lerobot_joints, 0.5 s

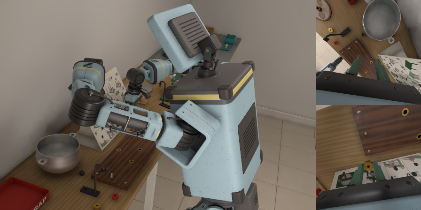R joints 102 38 -94 101 84 -84 -123, 481 -173 116, 0 1 -100, -11 99 1, 29. L joints 128 39 -99 102 -75 90 -69, 476 180 278, 1 0 -100, 76 -65 1, 39. Torso joints 469. Base. Camera -301 1213 1020, 37 -80 -47, -88 -47 10
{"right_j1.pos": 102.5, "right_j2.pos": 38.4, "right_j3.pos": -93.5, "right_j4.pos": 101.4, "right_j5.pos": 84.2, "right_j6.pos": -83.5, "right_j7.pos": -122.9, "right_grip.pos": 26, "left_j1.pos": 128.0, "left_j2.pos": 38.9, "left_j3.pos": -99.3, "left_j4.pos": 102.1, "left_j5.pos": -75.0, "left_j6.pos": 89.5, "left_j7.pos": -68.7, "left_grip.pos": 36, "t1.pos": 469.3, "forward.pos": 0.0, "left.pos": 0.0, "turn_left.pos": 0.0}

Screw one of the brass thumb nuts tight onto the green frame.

{"right_j1.pos": 102.5, "right_j2.pos": 38.3, "right_j3.pos": -93.5, "right_j4.pos": 101.4, "right_j5.pos": 84.2, "right_j6.pos": -83.5, "right_j7.pos": -122.9, "right_grip.pos": 0, "left_j1.pos": 128.0, "left_j2.pos": 38.9, "left_j3.pos": -99.3, "left_j4.pos": 102.1, "left_j5.pos": -75.0, "left_j6.pos": 89.5, "left_j7.pos": -68.8, "left_grip.pos": 36, "t1.pos": 469.3, "forward.pos": -6.6, "left.pos": -85.1, "turn_left.pos": -0.1}
